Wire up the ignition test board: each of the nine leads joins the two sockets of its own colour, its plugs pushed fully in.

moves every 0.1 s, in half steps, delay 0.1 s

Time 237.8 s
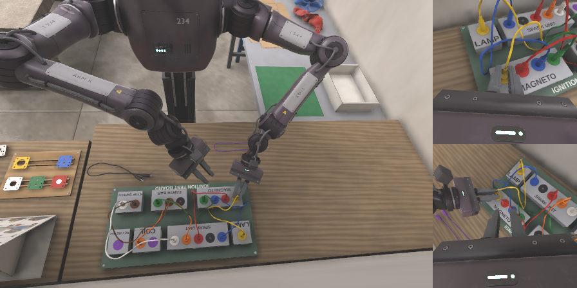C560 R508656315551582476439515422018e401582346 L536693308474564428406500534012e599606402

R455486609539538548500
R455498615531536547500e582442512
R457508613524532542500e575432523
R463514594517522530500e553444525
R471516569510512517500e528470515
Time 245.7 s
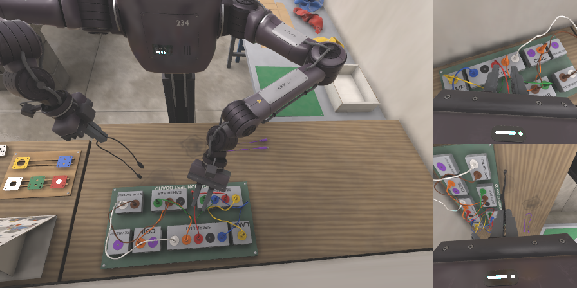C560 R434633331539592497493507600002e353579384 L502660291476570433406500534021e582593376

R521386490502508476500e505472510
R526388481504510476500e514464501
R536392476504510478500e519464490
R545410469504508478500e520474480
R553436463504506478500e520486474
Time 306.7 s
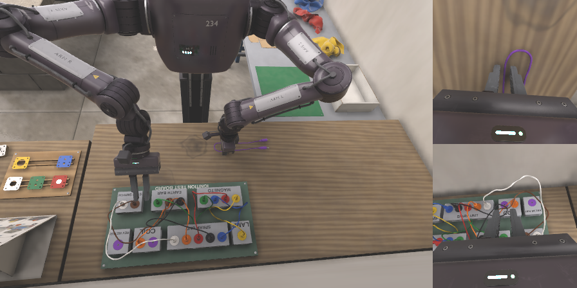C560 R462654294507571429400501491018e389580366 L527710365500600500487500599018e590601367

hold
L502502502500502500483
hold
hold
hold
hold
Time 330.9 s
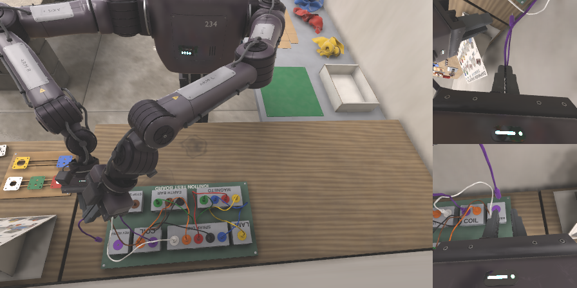C560 R428663283506571429400500491021e373591385 L438633276442571459557500418002e531584360

R525522445498500500500 L504500504
R523518443
R516508456498500500500
R507500473
R503496490
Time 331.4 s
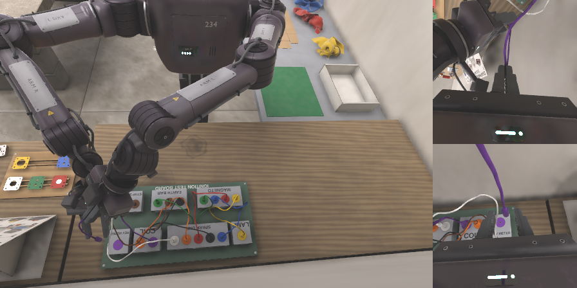C560 R433668270506570429400500491036e381591373 L439633276442571460557500418002e532584360

hold
R500498504
hold
hold
hold
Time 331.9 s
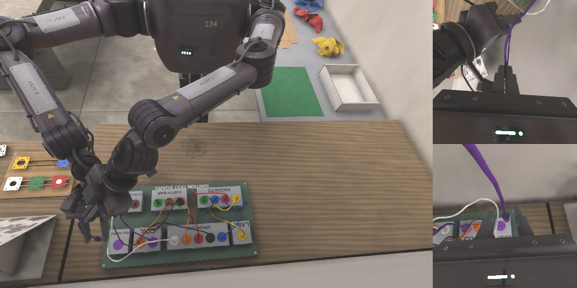C560 R433668268506570429400500491036e382591372 L438633276442571459557500418002e532584360

hold
R500506502
R498514500
R500510500
R502500500
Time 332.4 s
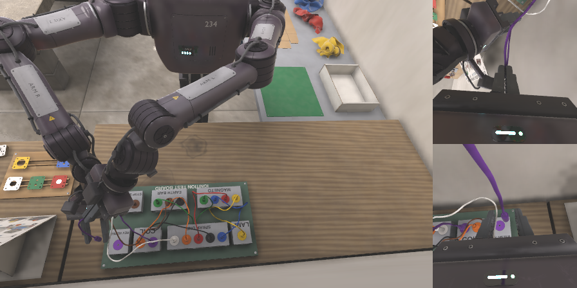C560 R433670268506570429400500491036e382592371 L438633276442571459557500418002e532584360

hold
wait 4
R502496504
hold
hold
hold
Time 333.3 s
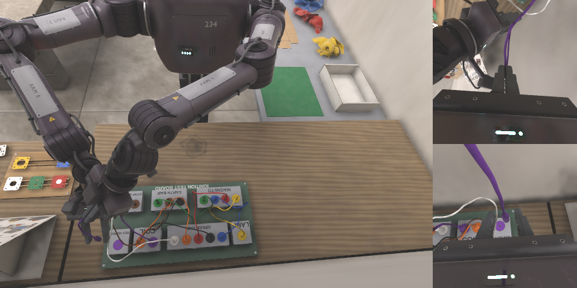C560 R433670268506570429400500491036e382592371 L438633276442571459557500418002e532584360

R502498502500500500464
hold
hold
hold
hold
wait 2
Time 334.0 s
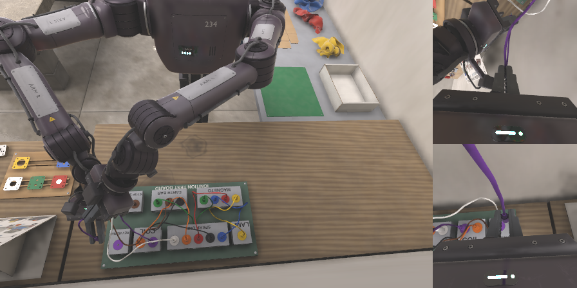C560 R433670268506570429400500491012e382592371 L438633276442571459557500418002e532584360

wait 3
R508502499 L521506510
R514508497498500500500 L542520516
R518514496 L554540517e563514486
R518518496 L558558518
R514520497498500500500 L552570519
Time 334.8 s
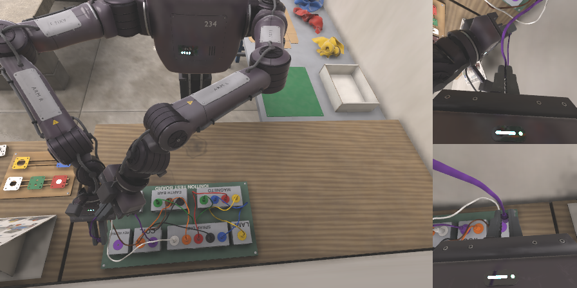C560 R435672267506569428400500491011e384592369 L445638278442571459558500418002e542586358

R510522497 L546576518
R508522497 L542576516
R508522499498500498500 L542578516e536538498
R508520501 L542580514e528538501
R506518501498500500500e513506487 L537576512e522540502
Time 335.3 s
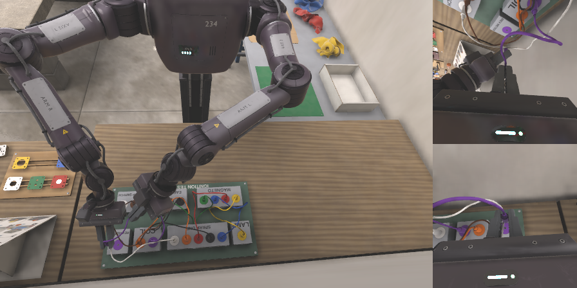C560 R438679265507569427400500491011e387595366 L458659282442571459557500418002e557596356

R504520502 L529564511e514538503
R504514502 L523546508e508526503
R500510504 L513524507
L504504504
hold
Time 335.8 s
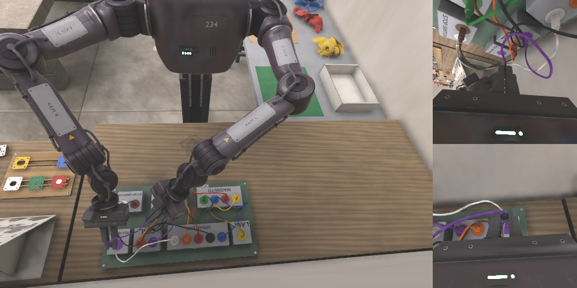C560 R439684265507568427400500491011e388596364 L465674284442571459557500418002e563603357

hold
hold
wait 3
L502496504
hold
hold
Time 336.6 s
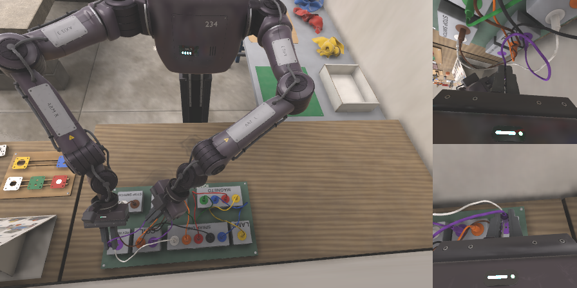C560 R438684265507568427400500491011e388596364 L464674284442571459557500418002e563603357

L502498502
L502498502500500500516
hold
hold
hold
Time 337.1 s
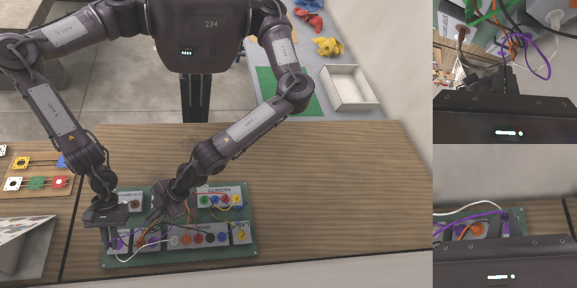C560 R438684265507568427400500491011e388596364 L465674284442571460557500418002e562603357

hold
hold
R498486502
R490464501
R482448500
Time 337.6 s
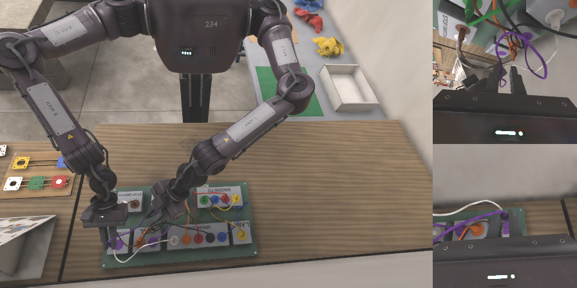C560 R438682265507568427400500491011e388596365 L465674284442571460557500418018e562603357

R476442500
R480454502 L511482509
R490476501 L528456521
R504498502 L530452521
R514514503 L519474512
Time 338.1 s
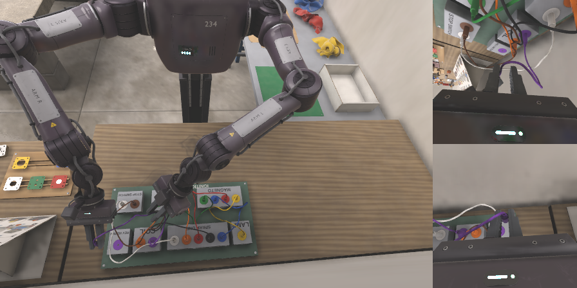C560 R433672264507568427400500491011e384592369 L468668286442571459558500418018e567601358

R519528504
R519540504
R517544504
R517538504
R513524505
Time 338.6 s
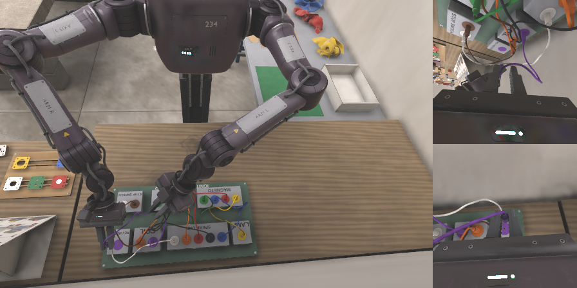C560 R437681265507568427400500491011e387596366 L469667287442571460557500418018e569599358

R507510505
hold
hold
L500498502
R496502504
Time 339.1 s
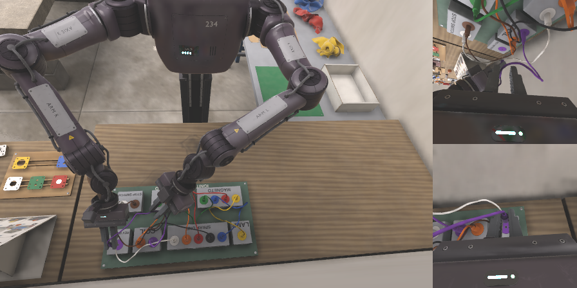C560 R438684265507568427400500491011e388597365 L469667287442571460557500418018e569599358

R489510507
R485518510
R491524511
R503522510e511506489
R515514507
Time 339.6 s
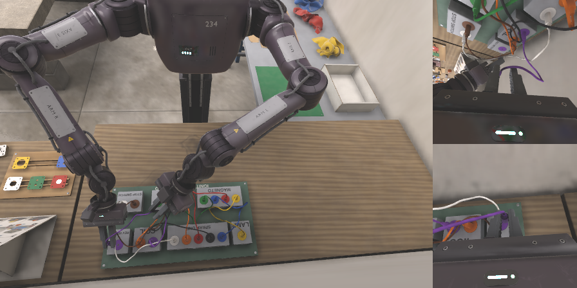C560 R436689266507568427400500491011e387599366 L469667287442571460557500418018e569599358

R524502502
R526500503
R520498504
R513498505
R498496504
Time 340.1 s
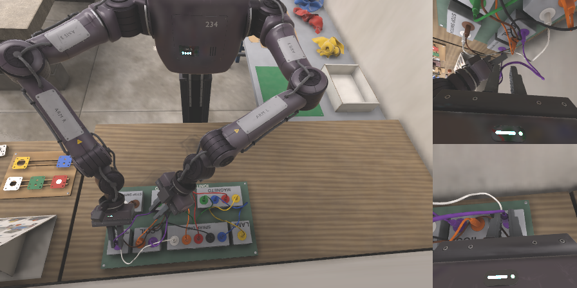C560 R441690267507568427400500491011e390599363 L469667287442571460557500418018e569600358

R486494501
R486494501
R494496503
R500500502
R502508500
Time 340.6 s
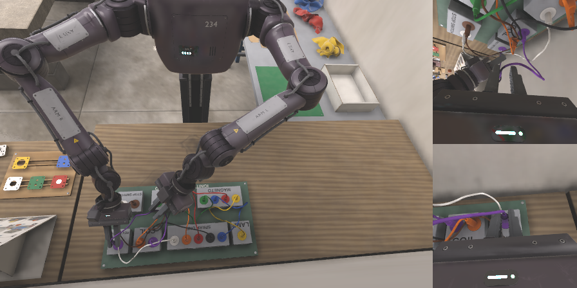C560 R438690267507568427400500491011e389599364 L469667287442571460557500418018e569600358

R502516500
R502520502
R500516504
R500510504
R500506504
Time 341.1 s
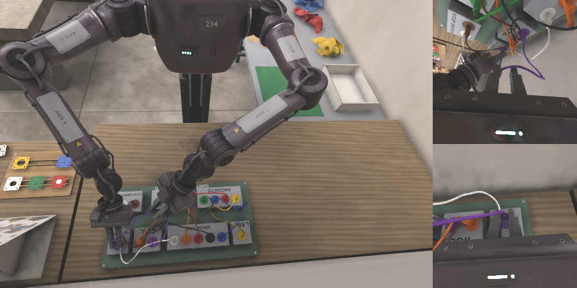C560 R439693266507568427400500491011e390601363 L469667287442571459557500418018e569600358

hold
hold
R500512504 L517476512
R500520504 L537456524496502498500e541470512
R500526504 L556452533478516484500
R500532504 L566462540463532468500
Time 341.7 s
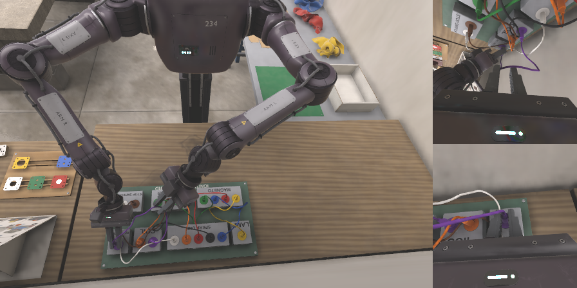C560 R439695266507567426400501491011e390602363 L474661291443571458556496417018e574596360

R500526504 L564472538458540460500
R500524504 L555484531458542458500
R500512504 L551492525457542456500e526450523
R500500504 L549492525459540456500e518450522
R500498504 L545492530461540454500e514456521
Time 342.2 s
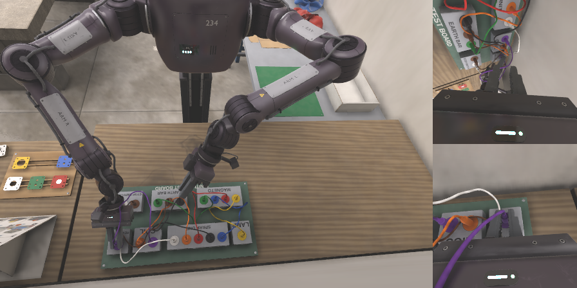C560 R439695266506567426400500491011e391602362 L490655300453572449510447416018e586582367

L545492532463540451500e512458521
L545492532465542451500e508456521
L545494530467542451500
L545496528469540449500
L547498527469540447500
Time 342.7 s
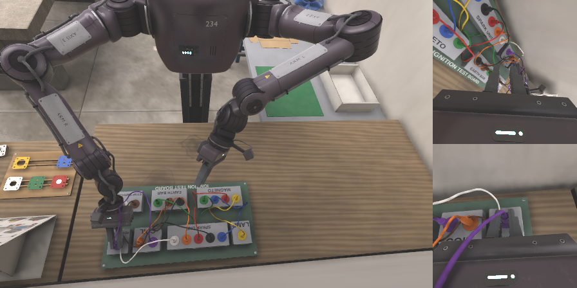C560 R439695266507568427400500491011e391602362 L502654308465572440452431445018e590570373

L547500529471540447500
L547500529473540446500e510484517
L549498531474540444500e520498516
L554500533476540444500e526506516
L560502536478540442500e534514519
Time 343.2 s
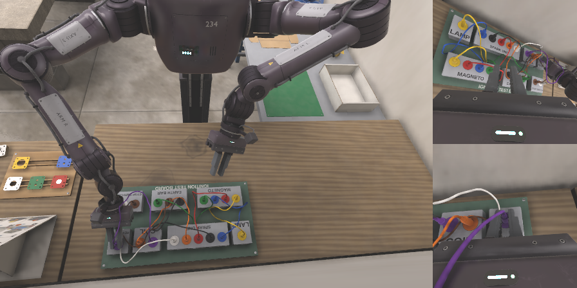C560 R439695266507568427400500491011e390602363 L515654315478570432409460488018e592564379

L564504538482536443500e543524524
L560504538488528457500e551538529
L552502533491518471500e556544533
L532502521494508484500e534534519
Le511512507
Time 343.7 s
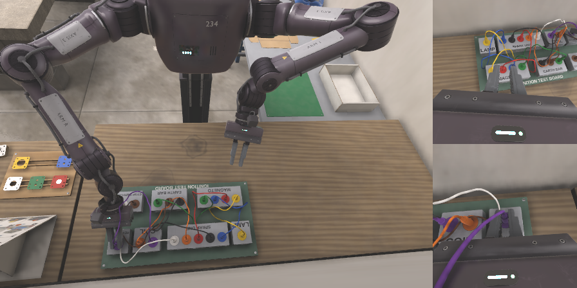C560 R439695266507568427400500491011e390602363 L531655324487568428401499517018e605571387

L500500502500500500500
hold
hold
hold
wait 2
L498500502
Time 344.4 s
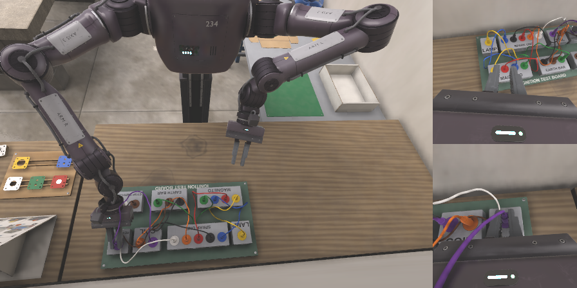C560 R439695266507568427400500491011e390602363 L531655324488568428401500517018e607573388

hold
hold
hold
R500498504500500500510
R500498504500500500509
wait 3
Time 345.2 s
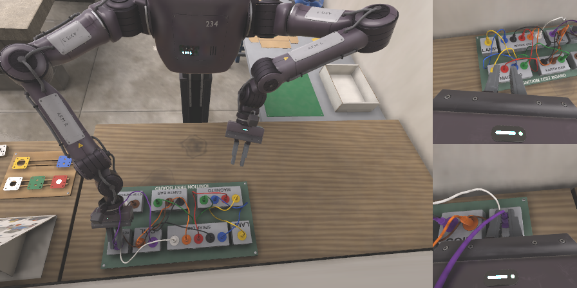C560 R439695266507568427400500491012e390602363 L531655324488568428401500517018e607573388

hold
R501486508
R500470518
R500454524
R504444524500498500500
